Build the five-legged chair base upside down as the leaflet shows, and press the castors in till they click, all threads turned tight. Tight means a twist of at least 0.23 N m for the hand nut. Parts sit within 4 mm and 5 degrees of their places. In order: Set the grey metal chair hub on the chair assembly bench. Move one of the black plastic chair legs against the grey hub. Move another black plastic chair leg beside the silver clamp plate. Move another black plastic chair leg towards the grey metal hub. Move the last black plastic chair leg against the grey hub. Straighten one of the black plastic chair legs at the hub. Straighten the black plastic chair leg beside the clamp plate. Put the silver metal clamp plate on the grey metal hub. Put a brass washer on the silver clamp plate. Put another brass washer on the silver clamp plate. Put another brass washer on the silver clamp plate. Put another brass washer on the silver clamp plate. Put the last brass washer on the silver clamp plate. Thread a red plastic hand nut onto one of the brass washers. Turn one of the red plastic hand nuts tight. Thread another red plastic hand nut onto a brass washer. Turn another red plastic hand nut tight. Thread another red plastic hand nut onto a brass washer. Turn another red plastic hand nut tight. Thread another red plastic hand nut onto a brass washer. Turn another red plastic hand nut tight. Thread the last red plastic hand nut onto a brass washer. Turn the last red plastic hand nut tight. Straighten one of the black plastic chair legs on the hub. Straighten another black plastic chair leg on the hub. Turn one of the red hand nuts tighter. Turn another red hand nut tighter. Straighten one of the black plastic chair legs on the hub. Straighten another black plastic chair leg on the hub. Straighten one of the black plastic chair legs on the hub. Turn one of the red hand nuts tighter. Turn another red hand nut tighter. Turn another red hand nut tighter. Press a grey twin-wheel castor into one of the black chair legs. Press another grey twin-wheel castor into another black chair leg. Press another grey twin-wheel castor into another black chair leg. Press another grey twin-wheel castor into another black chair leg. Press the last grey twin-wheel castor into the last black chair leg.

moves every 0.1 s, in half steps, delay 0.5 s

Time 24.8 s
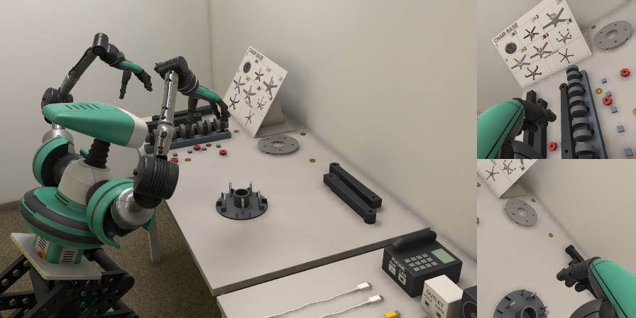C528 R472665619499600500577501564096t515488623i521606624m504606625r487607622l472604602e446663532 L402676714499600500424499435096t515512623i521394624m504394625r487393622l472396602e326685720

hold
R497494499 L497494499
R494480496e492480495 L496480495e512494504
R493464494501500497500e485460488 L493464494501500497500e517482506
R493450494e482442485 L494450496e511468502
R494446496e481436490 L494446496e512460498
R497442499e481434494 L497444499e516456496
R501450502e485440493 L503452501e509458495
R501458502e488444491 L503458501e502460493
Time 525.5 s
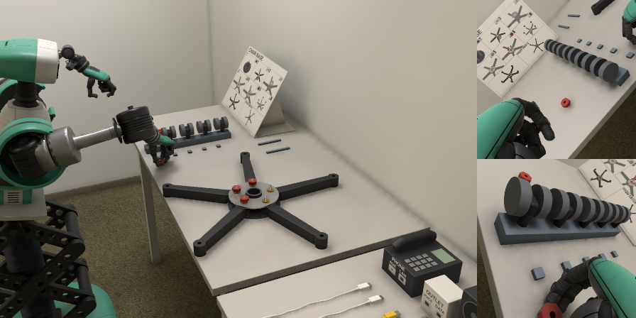C528 R424738695499600500548500588022t515528624i524566625m506564625r490540559l479540553e424656596 L358697758501600500401501489021t517478607i517428608m507456575r491460566l478461560e260672726

R500446500t502517495r499501499
R499438498t502518494i498491497e494462489
R499440498m500491496e494466489
R500450500t502519494i498490497e495474491
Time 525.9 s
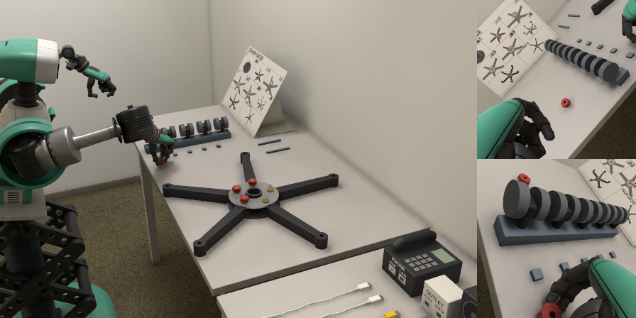C528 R424736695499600500548500588022t515529624i524566625m506564625r490542557l478541552e424655596 L358697758500600500401501489021t517478607i517428608m507456575r491460566l478461560e260672726

R500470500m500490496e498488494
R500488500
hold
hold
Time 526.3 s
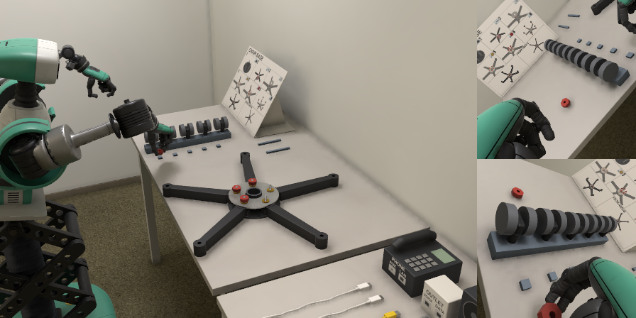C528 R424725695499600501548500587022t515529624i524566625m506564625r490543556l478542551e424650594 L358697758500600500401501489021t517478607i517428608m507456575r491460566l478461560e260672726

hold
hold
hold
hold
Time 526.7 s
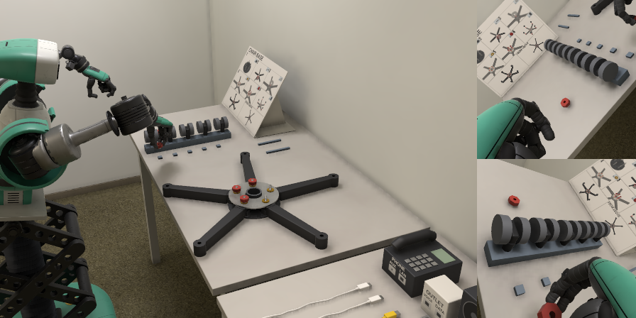C528 R424720695499600500548500588022t515529624i524566625m507564625r490543556l478542551e423647593 L358697758500600500401501489021t517478607i517428608m507456575r491460566l478461560e260672726

R499500498
hold
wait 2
B501500500
B505498500
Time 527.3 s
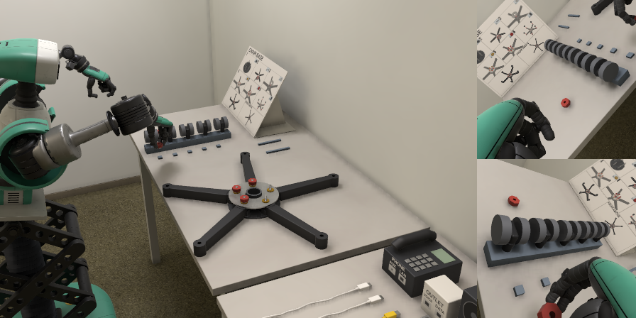C528 R424720695499600500548500588022t515529624i524566625m507564625r490543556l478542551e423647593 L358697758501600500401501489021t517478607i517428608m507456575r491460566l478461560e260672726

B512496500
B518494500
B524492500
B529490500
B533488500
B537487500
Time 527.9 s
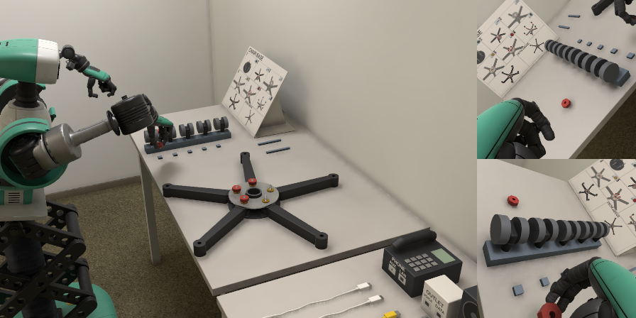C528 R425719695499600500548500588022t515529624i524566625m507564625r490543556l478542551e424647592 L359697758501600500401501489021t517478607i517428608m507456575r491460566l478461560e261672726

B540487500
B541486500
B541485499
B541486499
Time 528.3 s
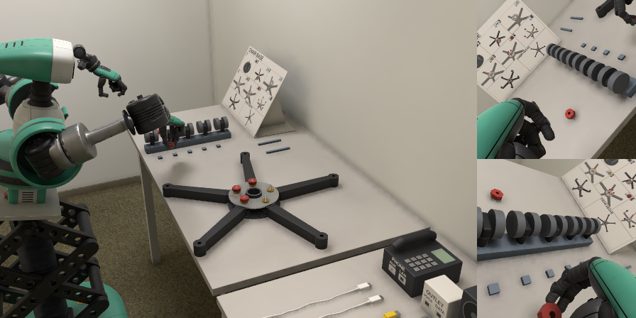C528 R436720696499600500548500588022t515529624i524566625m507564625r490543556l478542551e434647593 L371697759501600500401501489021t517478607i517428608m507456575r491460566l478461560e271672727

B540487500
B538487500
B535488500
B530490500
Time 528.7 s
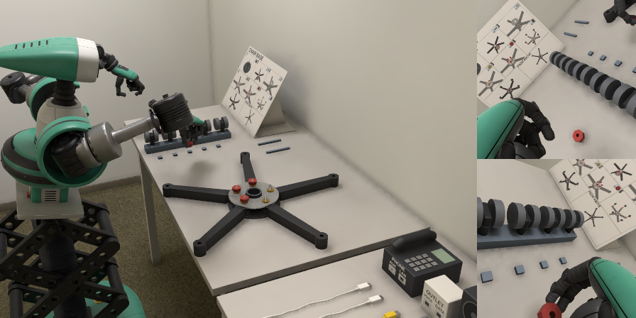C528 R454720697499600500548500588022t515529624i524566625m507564625r490543556l478542551e451647594 L389697759500600500401501489021t517478607i517428608m507456575r491460566l478461560e288672728

B525491500
B519493500
B513496500
B507498500
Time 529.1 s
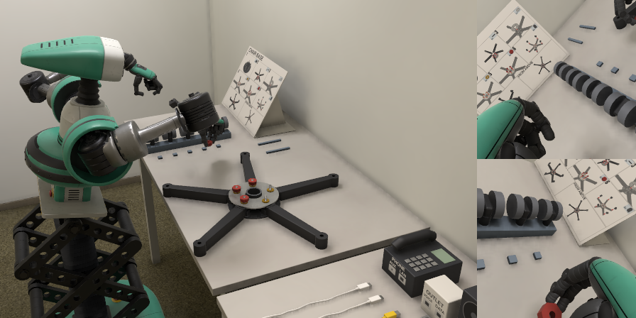C528 R472720697499600500549500587022t515529624i524566625m507564625r490543556l478542551e469647594 L407697760500600500401500489021t517478607i517428608m507456575r491460566l478461560e306672728

hold
hold
hold
hold
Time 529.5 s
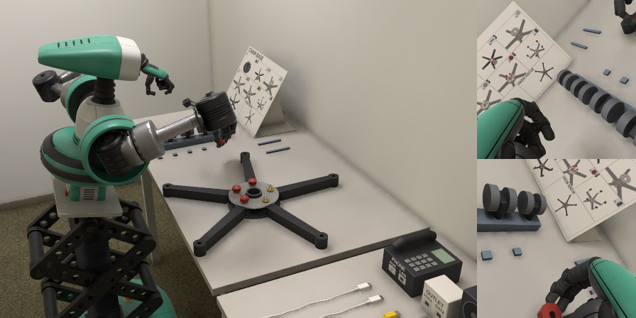C528 R482720698499600500548500587022t515529624i524566625m507564625r490543556l478542551e481647595 L417697760500600500401500489021t517478607i517428608m507456575r491460566l478461560e318672729

hold
R504474492500492500500
R509448484500482500500
R519438465502462499500
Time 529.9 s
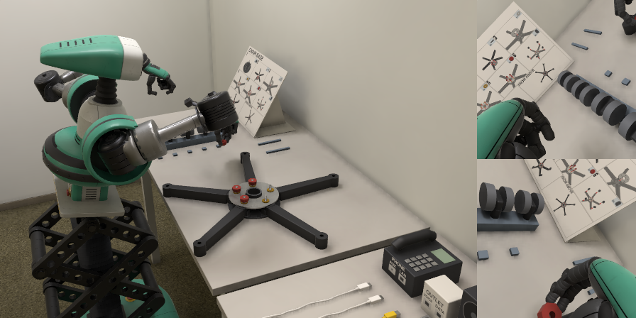C528 R483719698499600500548500587022t515529624i524566625m507564625r490543556l478542551e483647595 L418697761501600500401501489021t517478607i517428608m507456575r491460566l478461560e320672729

R531448450502444499500
R538468441502434499500
R540488436500430500500t503519494
R540498434500428500500
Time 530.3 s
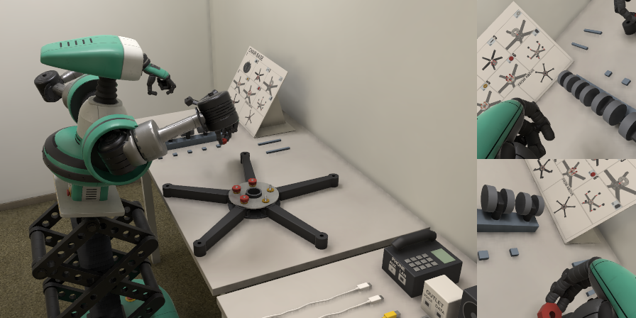C528 R484716697499600500545500589022t515529624i524566625m507564625r490543556l478542551e483646594 L418697761500600500401500489021t517478607i517428608m507456575r491460566l478461560e320672729

R540500436500426500500
R539502437500426500500e505544490
R538502435498426501500e503530503
R538502435498426501500e502522518
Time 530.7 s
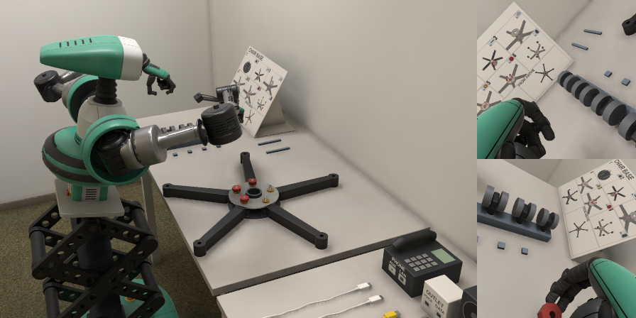C528 R489707686499600501506499600022t515529624i524566625m507564625r490543556l478542551e486650580 L418697760501600500401501489021t517478607i517428608m507456575r491460566l478461560e320672729

R536504436498424501500e502518529
R536502436498426501500e502508535
R536504436496426501500e501504542
R539502437496426501500e498500546
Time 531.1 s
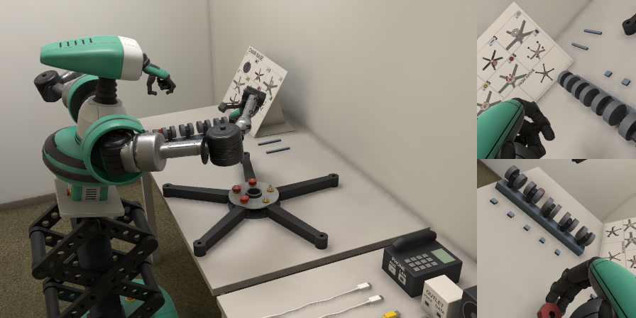C528 R497707673499600501455499589022t516529624i524566625m507564625r490543556l478542551e488662573 L418697760501600500401501489021t517478607i517428608m507456575r491460566l478461560e320672729

R535500438496426501500e496496546
R532502441496430500500e496494540
R529502447496436500500e495482534
R526504450496438500500e492452531
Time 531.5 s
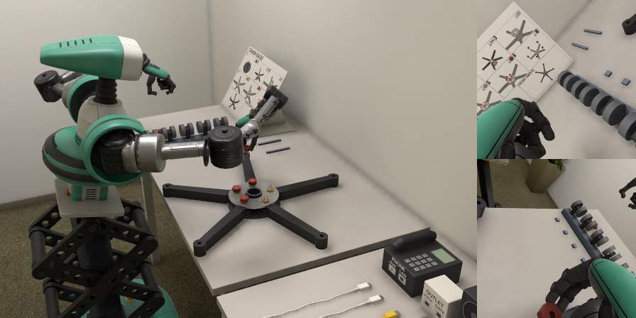C528 R504708659498600500416498553022t516529624i524566625m507564625r490543556l478542551e488666577 L418697760500600500401501489021t517478607i517428608m507456575r491460566l478461560e320672729

R526502450496440500500e486424531
R527502447496440501500e480422533
R531510444498438501500e484448521
R533520445498438501500e493476509
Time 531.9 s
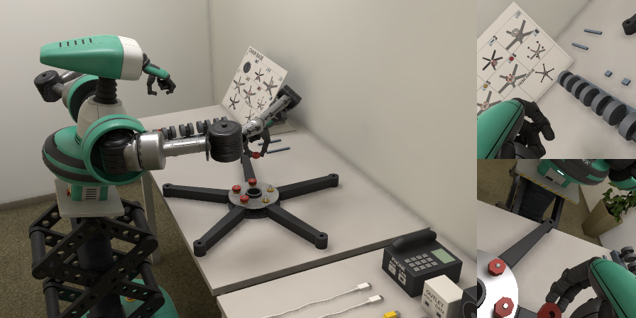C528 R511707648498600499401498511022t516529624i524566625m507564625r490543556l478542551e488665585 L418697761501600500401501489021t517478607i517428608m507456575r491460566l478461560e320672729

R525532457497450499500e499494498
R515540471497468499500e502506495
R506524487498484501500
R501510497
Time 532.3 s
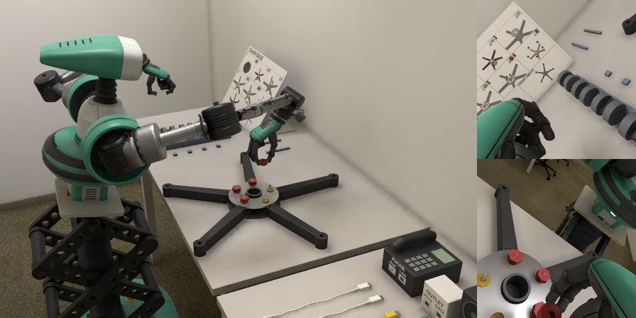C528 R517708637499600498405498468022t516529624i524566625m507564625r490543556l478542551e485653591 L418697761500600500401501489021t517478607i517428608m507456575r491460566l478461560e320672729

hold
hold
R496514501501500497500t501519494
R495526504503502497500
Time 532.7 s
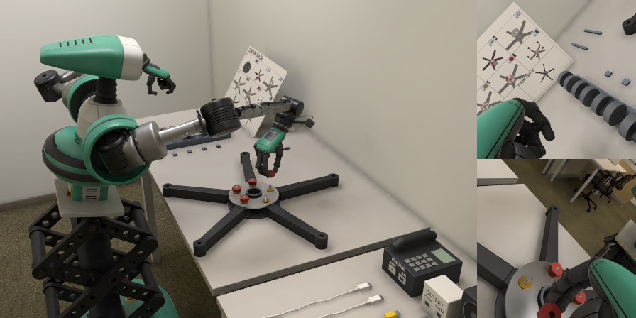C528 R522715628500600497423497436022t516529624i524566625m507564625r490543556l478542551e484650591 L418697760501600500401501489021t517478607i517428608m507456575r491460566l478461560e320672729

R495528504
R499520503
R500516500
R500512500
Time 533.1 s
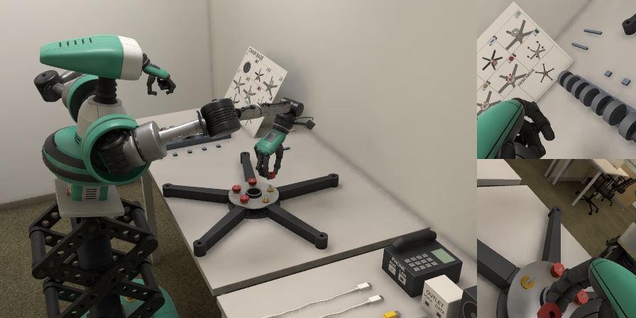C528 R522715628499600496424497435022t516529624i524566625m507564625r490543556l478542551e485651591 L418697761500600500401501489021t517478607i517428608m507456575r491460566l478461560e320672729

R500508500
R500506500
R500506500
R500504500
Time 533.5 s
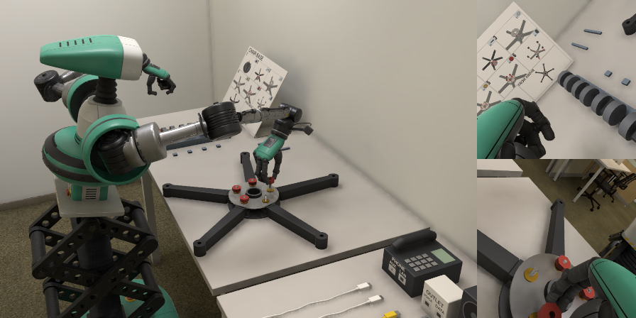C528 R521720629500600497423499436022t515529624i524566625m507564625r490543556l478542551e485653591 L418697761500600500401501489021t517478607i517428608m507456575r491460566l478461560e320672729

hold
hold
R500506500503500501500
R500512500
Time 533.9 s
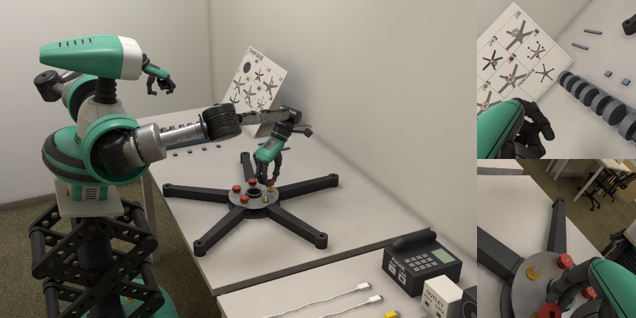C528 R521723629501600497423499436022t515529624i524566625m507564625r490543556l478542551e485654591 L418697760501600500401501489021t517478607i517428608m507456575r491460566l478461560e320672729

R500514500503500501500
R500512500
hold
R501504502500504500500
R501504502500528500500
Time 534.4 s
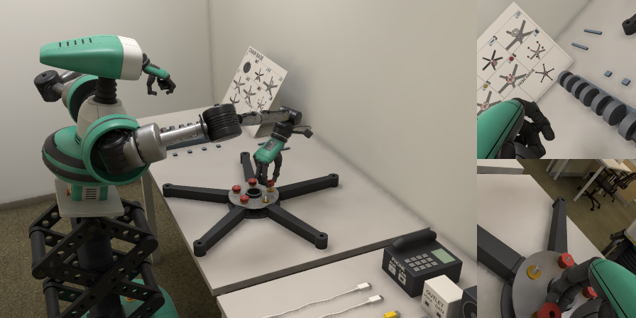C528 R521723629500600498423499436022t516529624i524566625m507564625r490543556l478542551e485654591 L418697760501600500401501489021t517478607i517428608m507456575r491460566l478461560e320672729

R501504502500556500500
R501502502500584500500
R503502501501604502500
R503502501503614501500
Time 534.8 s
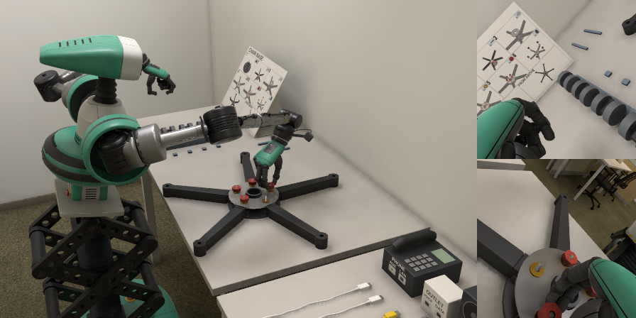C528 R521725628500600499423499436022t516529624i524566625m507564625r490543556l478542551e486656590 L418697760501600500401501489021t517478607i517428608m507456575r491460566l478461560e320672729

R503500501502616499500e503516392
R503498501502618499500
R503498501502616499500
R503498501502616499500
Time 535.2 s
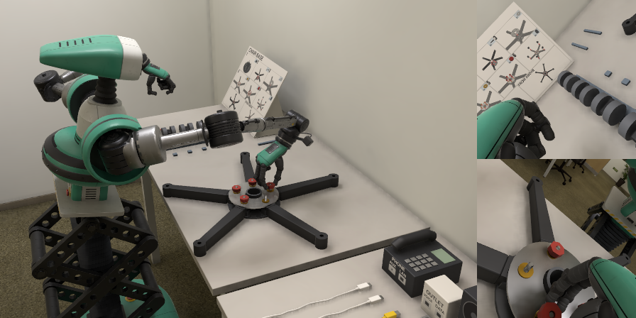C528 R522725629500600498406499467021t515529624i524566625m507564625r490543556l478542551e487658587 L418697760501600500401501489021t517478607i517428608m507456575r491460566l478461560e320672729

R503496501502614499500i498489496m499492497
R503496501504612499500e457478407
R501496502504606499500
R501496502504592499500e466460453 Le500500500
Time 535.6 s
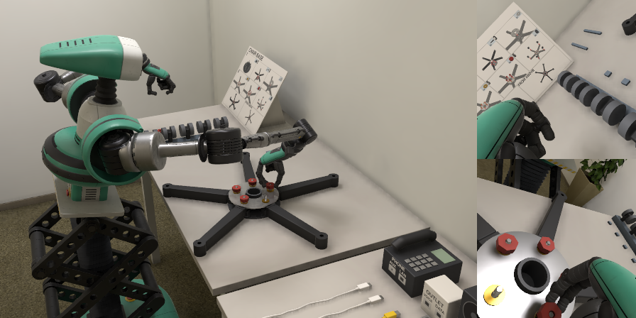C528 R522726628499600499412499548021t515529624i524566625m507563625r490543556l478542551e487661567 L418697760501600500401501489021t517478607i517428608m507456575r491460566l478461560e320672729

R499496503503578501500
R500496504503570501500
R500496504502566499500
R499496503500562500500e490448514
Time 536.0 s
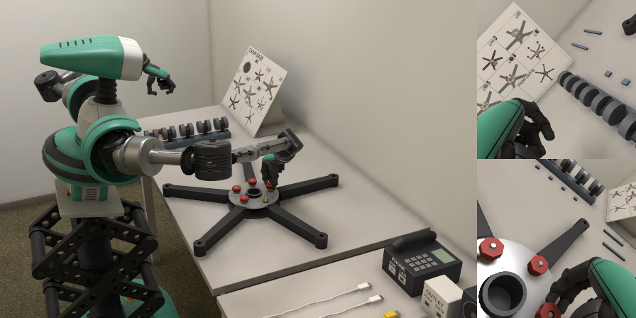C528 R523726628499600499476500597020t515528624i524565625m506562624r490543556l478542551e480659545 L418697760501600500401501489021t517478607i517428608m507456575r491460566l478461560e320672729

R499496503500560500500t506520494i499492498m500495498e495472510
R499496503500560500500e503504501
R499496503500568500500t508520494e511528502
R501494502499586498500e524546514
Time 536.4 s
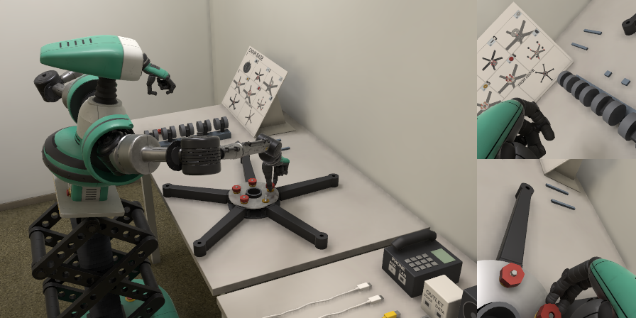C528 R522726628499600501535499594020t513528624i524564624m506562624r490543556l478542551e474650538 L418697760500600500401500489021t517478607i517428608m507456575r491460566l478461560e320672729

R501494504499602498500e536542534
R501494504500612500500t509519494i498490497m500493497
R500496504500616500500e543490599
R500496506498616501500
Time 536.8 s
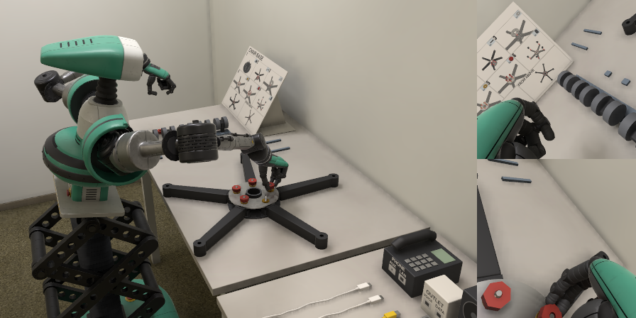C528 R522726627500600502568499573020t511528624i524564624m506562625r490543556l478542551e472645539 L418697760500600500401500489021t517478607i517428608m507456575r491460566l478461560e320672729

R500496506498616501500
R500498506498616501500e524502613
R502498506498616501500
R502498506497616503500e512520589
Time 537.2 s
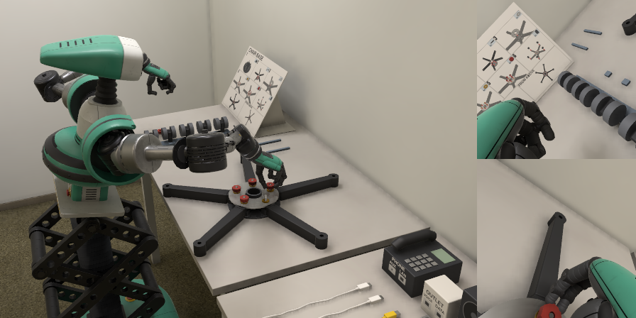C528 R522726627500600502600500508020t513529624i524564625m506563625r490543556l478542551e478652545 L418697760500600501401501489021t517478607i517428608m507456575r491460566l478461560e320672729

R502500506497616503500e504516581
R501500504497616503500e497502580
R501500504499600503500
R501500504501556502500e500510530
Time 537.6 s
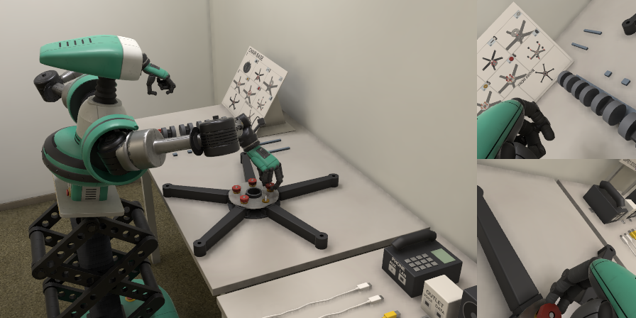C528 R521726627501600501579500439020t513529624i524565625m506563625r490543556l478542551e485651566 L418697760500600501401501489021t517478607i517428608m507456575r491460566l478461560e320672729

R503500501501518502500
R503500501
hold
Rt504511498i499493498m500496499
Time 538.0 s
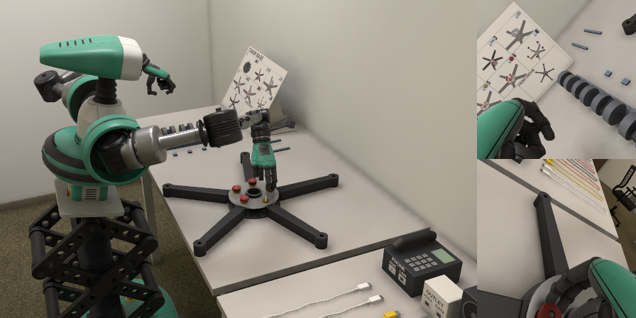C528 R521726628501600499497499400020t514529624i524565625m506563624r490543556l478542551e486653583 L418697760501600501401501489021t517478607i517428608m507456575r491460566l478461560e320672729

Rt501502500i500499500m500499500
Rt500499500i500501500m500501500
Rt500499500i500501500m500501500
Rt501498500i500502500m500502500
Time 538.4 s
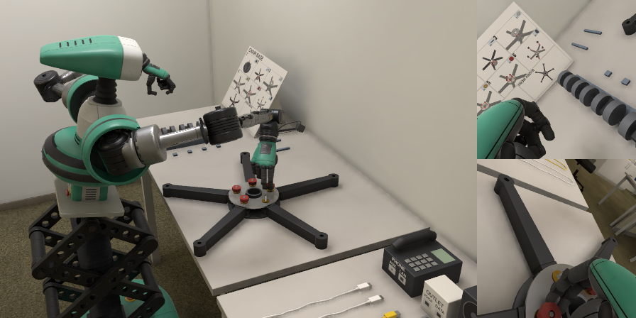C528 R521726628501600499473499404020t515529624i524566625m506563624r490543556l478542551e486654586 L418697760501600500401501489021t517478607i517428608m507456575r491460566l478461560e320672729

Rt501498500i500502500m500502500
Rt501495500i500505500m500506500r500499502l500499502
Ri500503500m500507500r500499504
Rr501497505l501498505
Rm500502500r500499506l501499503
R500498500500490500500
R501494497502466499500r500501503l501499503
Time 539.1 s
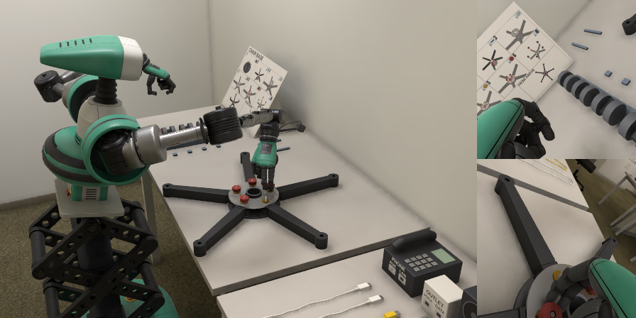C528 R521726628501600499473499404027t515526624i524569625m506566625r490543556l478542551e486654586 L418697761501600500401501489021t517478607i517428608m507456575r491460566l478461560e320672729

R502492495504436500500r500500502e497472469
R503490497504410499500r500500502e494460460
R500492500502394499500l500500502e491460446
R498492501499390498500e489468436
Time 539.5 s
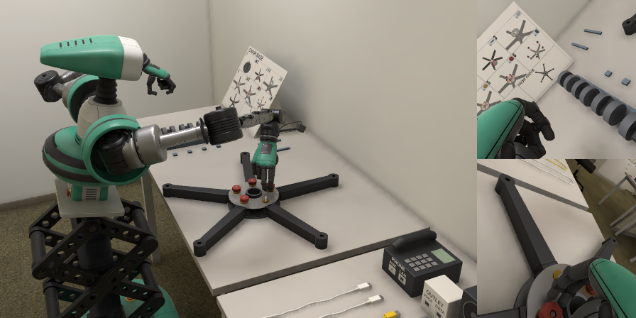C528 R521726628500600499473499404035t515522624i524572625m506573625r490540562l479540555e486654586 L418697761500600500401501489021t517478607i517428608m507456575r491460566l478461560e320672729

R498492501499390498500e486472428
R498494501499388498500e483480419
R498492501500388500500e480500401
R498494501500388500500e479526391
